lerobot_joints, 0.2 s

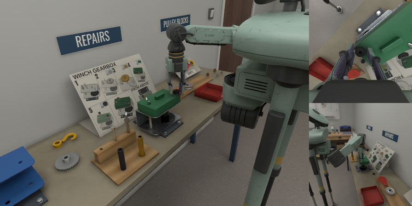R joints 82 112 -61 127 -54 97 93, 536 -49 164, 0 0 -100, 63 78 0, 36. Torso joints 572. Base. Camera 37 610 536, 62 -63 -47, -73 -68 -5
{"j1.pos": 81.9, "j2.pos": 112.4, "j3.pos": -60.9, "j4.pos": 127.4, "j5.pos": -54.4, "j6.pos": 97.1, "j7.pos": 92.6, "grip.pos": 30, "t1.pos": 572.3, "forward.pos": 0.0, "left.pos": 0.0, "turn_left.pos": 0.0}

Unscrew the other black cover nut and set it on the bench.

{"j1.pos": 81.3, "j2.pos": 111.5, "j3.pos": -60.6, "j4.pos": 127.4, "j5.pos": -54.9, "j6.pos": 98.0, "j7.pos": 99.3, "grip.pos": 19, "t1.pos": 572.7, "forward.pos": -0.1, "left.pos": 0.1, "turn_left.pos": 0.0}
